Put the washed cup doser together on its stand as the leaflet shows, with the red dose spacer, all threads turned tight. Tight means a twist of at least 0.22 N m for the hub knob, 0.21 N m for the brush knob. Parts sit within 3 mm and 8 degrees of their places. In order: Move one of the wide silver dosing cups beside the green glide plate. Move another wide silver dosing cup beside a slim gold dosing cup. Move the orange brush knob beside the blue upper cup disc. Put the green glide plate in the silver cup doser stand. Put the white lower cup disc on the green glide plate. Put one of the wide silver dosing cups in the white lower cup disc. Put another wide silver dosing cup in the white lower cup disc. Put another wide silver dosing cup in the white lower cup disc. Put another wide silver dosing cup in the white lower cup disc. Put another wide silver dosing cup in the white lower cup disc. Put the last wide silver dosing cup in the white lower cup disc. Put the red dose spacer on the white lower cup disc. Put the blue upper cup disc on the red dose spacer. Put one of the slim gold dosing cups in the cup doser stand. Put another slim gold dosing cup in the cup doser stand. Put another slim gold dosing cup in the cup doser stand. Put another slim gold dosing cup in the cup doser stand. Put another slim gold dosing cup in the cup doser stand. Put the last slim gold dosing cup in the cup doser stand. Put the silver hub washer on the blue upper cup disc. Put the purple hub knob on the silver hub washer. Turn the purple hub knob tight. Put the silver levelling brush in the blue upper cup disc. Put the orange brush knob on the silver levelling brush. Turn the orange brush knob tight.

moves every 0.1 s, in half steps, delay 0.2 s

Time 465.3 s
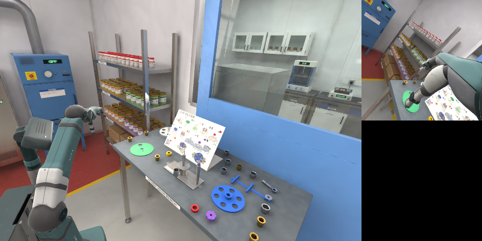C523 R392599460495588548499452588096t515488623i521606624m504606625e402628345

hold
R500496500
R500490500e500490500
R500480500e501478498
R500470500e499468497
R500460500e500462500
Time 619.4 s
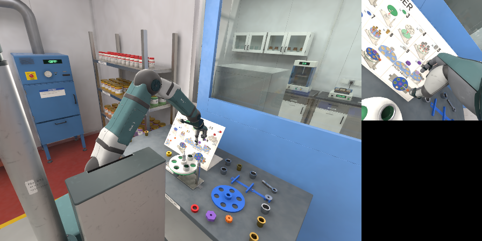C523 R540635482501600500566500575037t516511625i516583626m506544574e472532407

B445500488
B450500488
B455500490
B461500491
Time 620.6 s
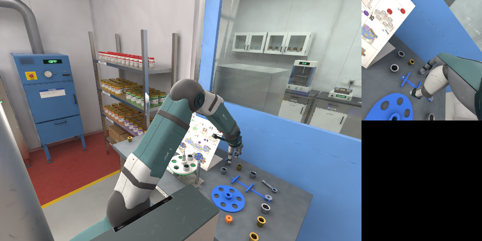C523 R577635442501600499571500570037t516511625i516583626m506544574e507532369

hold
R499518521500498500500 B500500500
R496538545500494500500
R496562569500492500500
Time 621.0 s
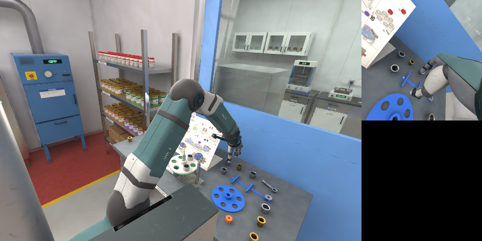C523 R577636444500600500570500571037t516511625i516583626m506544574e508533370

R494582583502490501500
R492598582502490501500
R494602568502492501500
R496584547
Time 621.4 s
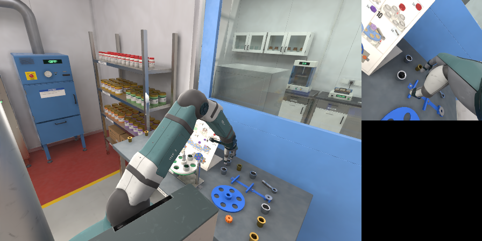C523 R576652459500600499566501576037t516511625i516583626m506544574e514546383

R496562527503496499500
R497532512
hold
hold
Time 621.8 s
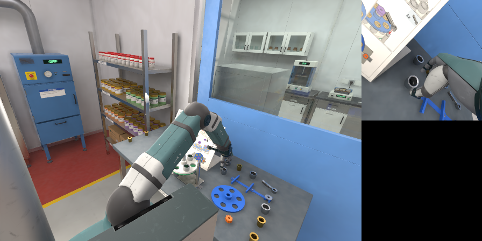C523 R576666466500600500563500577037t516511625i516583626m506544574e518556390

hold
hold
R500512500500500500500t499505500i499496500
R500526500
R502532501
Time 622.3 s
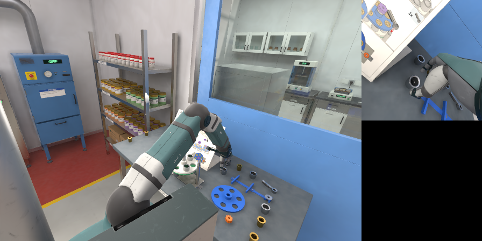C523 R576666466500600500563500577037t516511625i516582626m506544574e518557390

R502528501t500504500i500494500
R500516500t500504500i500493500
Ri500493500
Rt500504500i500492499
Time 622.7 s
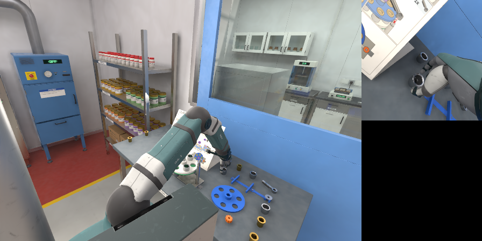C523 R576672467500600500563500577028t515517625i515577626m506543574e519560392

Rt500504500i500492500
Rt500504500i500498500
Rt500503499i500496499
Rt501507499i501492498m500500498
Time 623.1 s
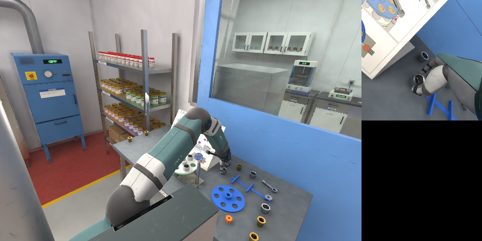C523 R576673466500600500563500577022t515520625i515570626m506543574e519560392

Rt501510498i502488497m500500497
R500496500t501511498m500500497
R500488500t500512498i501488497m500500497
R500470500t501512498m500500497
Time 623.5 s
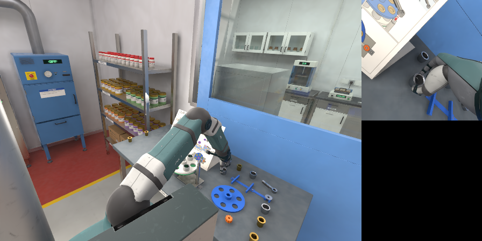C523 R576673466500600500563500577021t515520624i515569626m506544573e519560392

R496450500m500500497
R481424502500498500500m500500497
R463408504500494500500
R432410508500490500500m500500497
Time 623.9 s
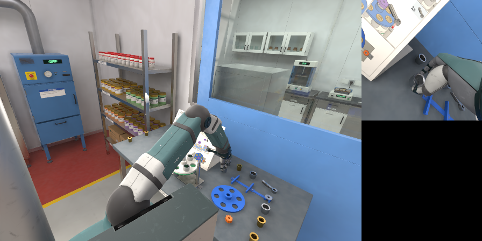C523 R576667467500600500563500577020t515521624i515568625m506544569e518557390

R406426511500486500500
R390442512499482502500t500512498m500500497
R383452513497482501500
R379456513499480502500
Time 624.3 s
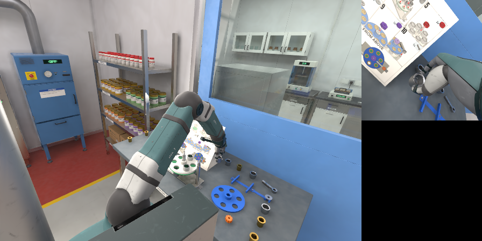C523 R560648468501600501557499582020t515521624i515568625m506544565e505540384

R378458515499480502500m500501499
R378458515499478502500
R376460514499478502500
R376476514500478500500
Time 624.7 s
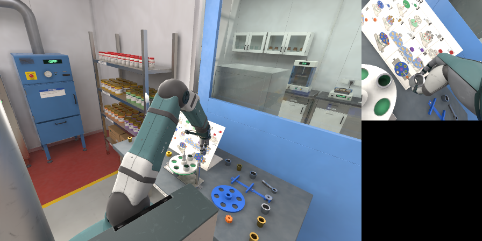C523 R535638471500600500544500590020t515521625i515568625m506544563e493532379

R382502515500478500500
R417542512499484502500
R455572507
R482570505
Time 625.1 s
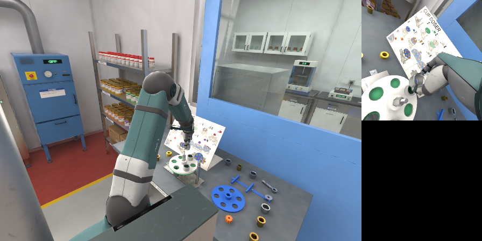C523 R512636473501600500529499596021t515521625i515568625m506545563e485530379

R492552503
R496528500
hold
hold
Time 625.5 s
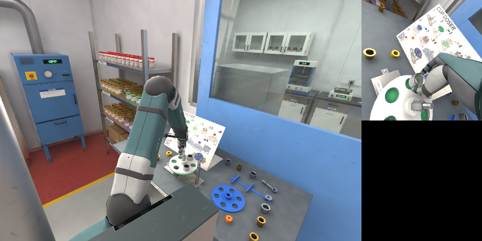C523 R508649474500600500528500596021t515521625i515568625m506545563e486534385

hold
R500500500
R500504500
R502516501
R500524500
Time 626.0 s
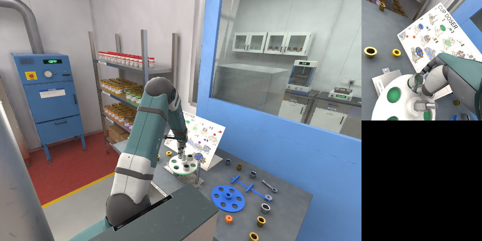C523 R508650474500600500528500596021t515521625i515568625m506545563e486535386

R500518500
R500506500
R501500498
hold
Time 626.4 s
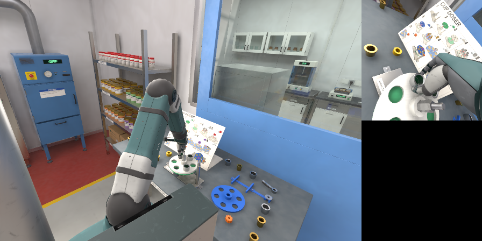C523 R508653474500600500528500596021t515521625i515568625m506545563e487536387

hold
hold
Rt499506499i501494499
Rt499500500i500499500
R500498500t500498500i500502500
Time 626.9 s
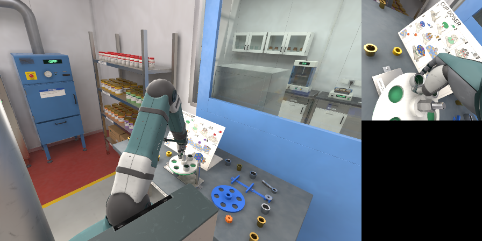C523 R508653474500600500528500596021t515521625i515568625m506545563e487536387

Rt501496500i500504500
Rt501490500i500512500m500499503
Ri500513500m500500506
Rt500495500i501509500m500500506
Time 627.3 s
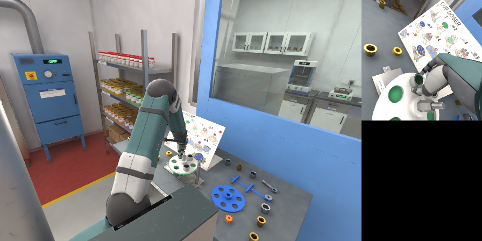C523 R508653474500600500528500596024t515518625i514571626m506545563e487536387

Ri501503500m500500506
Rm500499505
Rt500501500m500499504
hold
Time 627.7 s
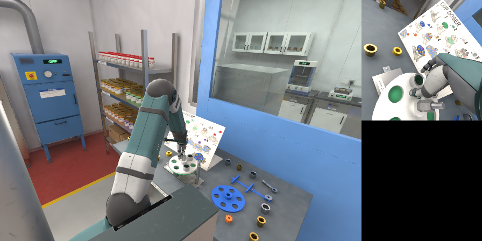C523 R508653474500600500528500596038t515511625i515583626m506544571e487536387

R500498500
R500496500
R500494500
R500480500
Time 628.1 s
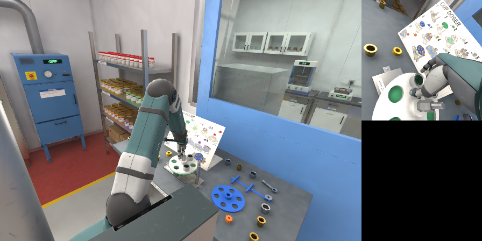C523 R508653474500600500528500596036t515511625i515583626m506543574e487536387

R500460500
R505432498
R515404496498502499500
R545408495498506499500
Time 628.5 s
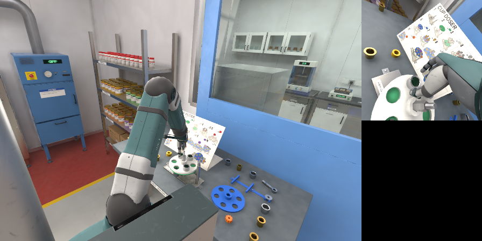C523 R509645474500600500528500596036t515511625i515583626m506543574e486532383

R584438496500510496500
R616470498498512495500
R631492500497512492500
R634500497497512492500
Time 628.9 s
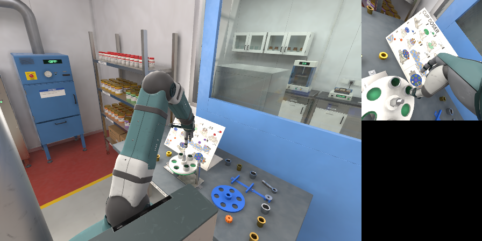C523 R521631473502600500533500594036t515511625i515583626m506543574e487529377

R635502495497510492500
R634504497497510492500
R635512500497510492500
R629528508497508492500
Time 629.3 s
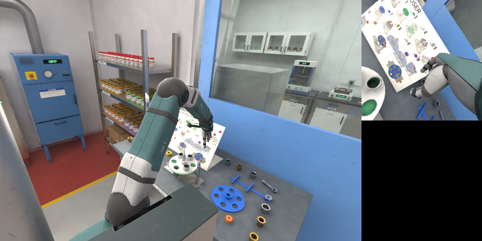C523 R552631473507600496542501591036t515511625i515583626m506543574e500535381

R619548519499504493500
R602572533499502493500
R580594542500502496500
R557604547
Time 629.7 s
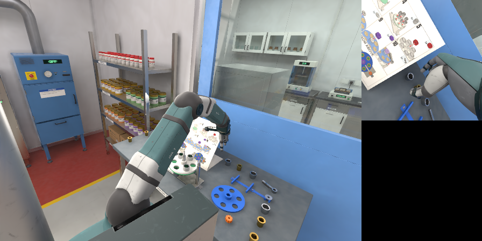C523 R574638476511599494545501589036t515511625i515583626m506543574e509545386

R540604550
R526590543501498498500
R516568532
R510540520
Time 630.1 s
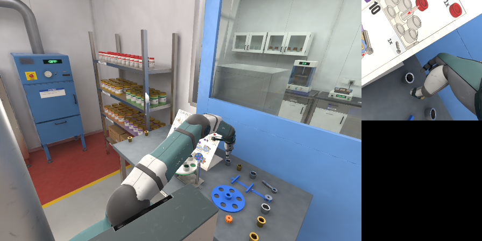C523 R586659485511599493546501589036t515511625i515583626m506543574e520568396

R502518510
hold
hold
R500500500
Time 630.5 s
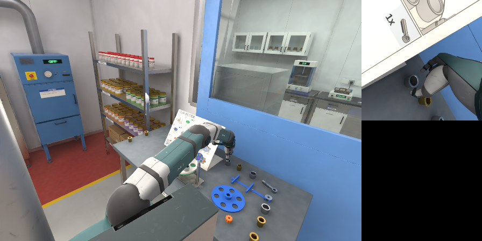C523 R588666489512599493545501589036t515511625i515583626m506543574e522581400

R500508500t500504500i500496500
R500520500
R500528500t500504500i500496500
R500530500t500504500i500495500
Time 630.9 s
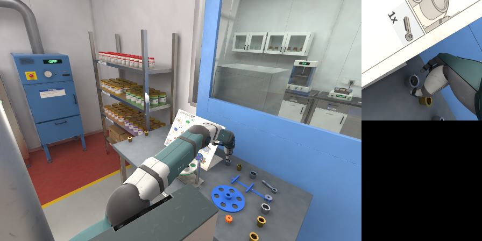C523 R588667489512599493545501589034t515513625i515581626m506543574e522581400

R500522500t500504500i500495500
R500510500t500504500i500494500
Rt500504500i500494500
Rt500505500i500494500
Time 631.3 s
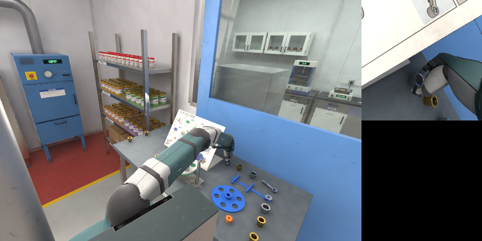C523 R588673489512599493545501589025t516518625i515574626m506543574e522585400

Rt500505500i500494500
Rt500501500i500499500
Rt500504499i500494499
Rt500508498i501490497m500501498
R500498500t500511498i501487497m500500497
R500494500i501489497m500500497
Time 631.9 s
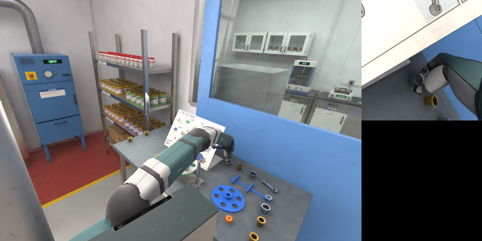C523 R588673489512599493545500589020t516521625i515570626m506543574e522585401

R500478500t500512498i501489498m500500497
R500456500t501512498m500500497
R500426500m500500497
R500394500
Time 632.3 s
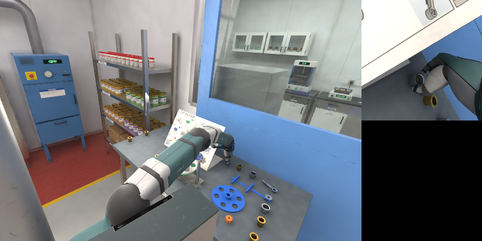C523 R588670489512599493545500589019t515522625i515569626m506544570e522582400

R500372500i502488497m500500497
R498364499500500500500
R495364497m500500497
R487364494
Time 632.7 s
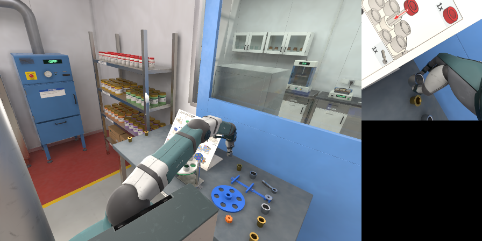C523 R588651489512599494545500589019t515522625i515569626m506543567e520573398

R466374484500498500500
R437390470500494500500i501489497m500501499
R409420454500492500500
R389458445499490502500
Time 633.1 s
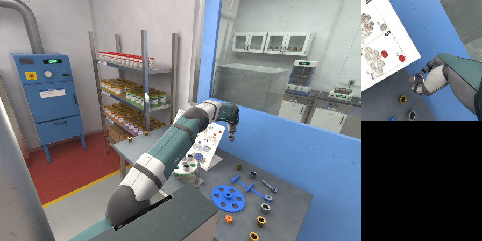C523 R583620487513599494544499590019t515522625i515569626m506543564e513552390

R380488441497490501500
R375506441497488501500
R374516444497486501500
R370518452499484502500
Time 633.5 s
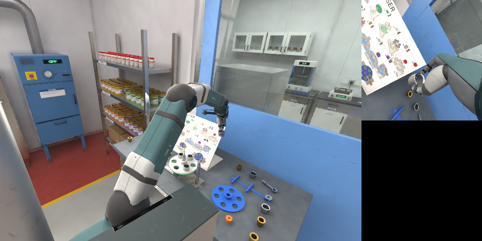C523 R560612475514599495537499593020t515522625i515569625m506544563e498532377

R365520462499482502500
R363522472499480502500
R360526482497476501500
R360532491497474501500
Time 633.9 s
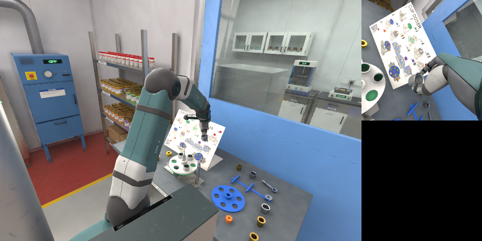C523 R533616466514599497526499597020t515522625i515569625m506544563e486523366

R371552496499476502500
R390580499499480502500
R418600501499484502500
R450610503
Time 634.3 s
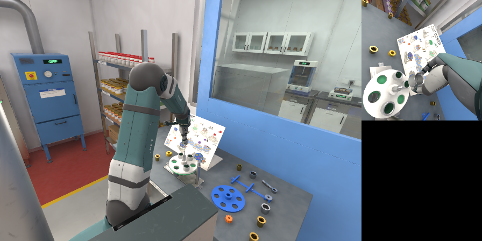C523 R507624463515599499509500600020t515522625i515569625m506544563e480522366

R475600501499496502500
R489576499
R496546500
hold
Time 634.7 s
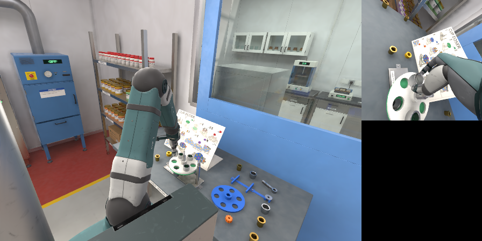C523 R498645464514599499503501600020t515522625i515569625m506544563e481528378

hold
hold
hold
R501502498502502501500
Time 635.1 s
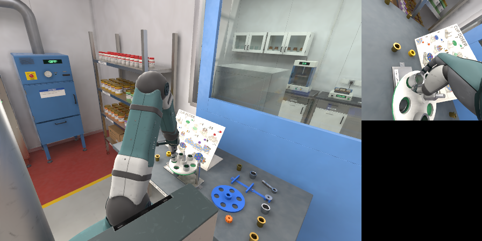C523 R498649464514599499503500600020t515522625i515569625m506544563e481529379

R503508499501504503500
R503518499
R500524500
R500518500
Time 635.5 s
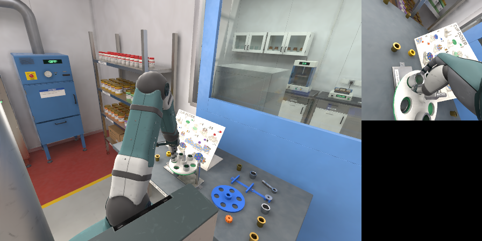C523 R498651464513599499505500600020t515522625i515569625m506544563e481530380

hold
hold
Rt500509498i501492498
Rt500503500i500497500
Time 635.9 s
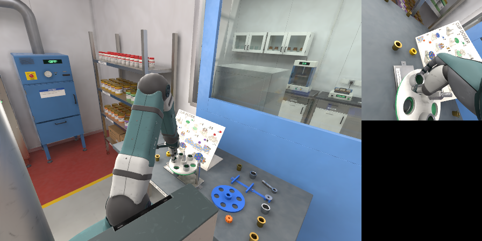C523 R498654464513599499505500600020t515522625i515569625m506544563e482531382

Rt500499500i500501500
Rt500497500i500503500
Rt500495500i500505500
Rt500488499i500513499m500499505
Rt500492500i500511500m500499507
Ri500507500m500499507
Ri500501500m500500506
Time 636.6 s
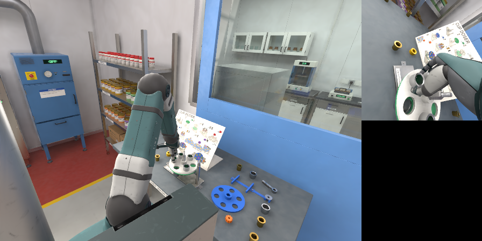C523 R498653464513599499505500600029t515515625i515576626m506544564e482531382

Rt500501500
hold
R500498500m500500501
R500496500m500500501
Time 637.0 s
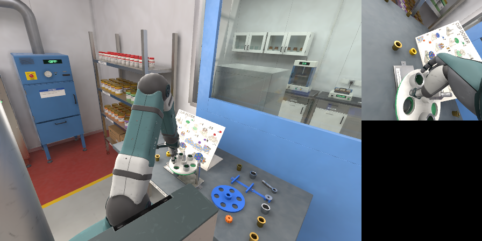C523 R498653464513599499505500600036t515511625i515582625m506543573e482531382

R500494500
R500490500
R500468500
R503442499500502500500
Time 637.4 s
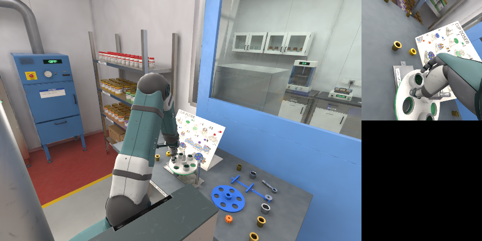C523 R498653464513599499505500600036t515511625i515582625m506543574e482531382

R519414498499506502500
R541400497499510502500
R580426498499520502500
R616468498501528503500
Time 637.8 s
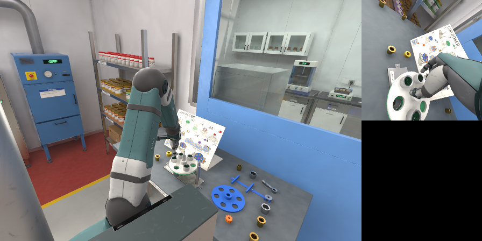C523 R500639463512599499508500600036t515511625i515582625m506543574e481526374

R633510499501532503500
R639534497501532503500
R640544494501530503500
R640546494501530503500
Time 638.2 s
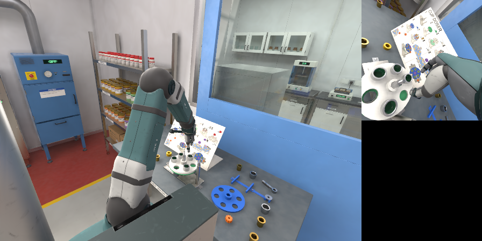C523 R527635463508600497530500595036t515511625i515582625m506543574e489527373

R640548494503528504500
R640548494504528502500
R641548492504526502500
R639548491504526502500
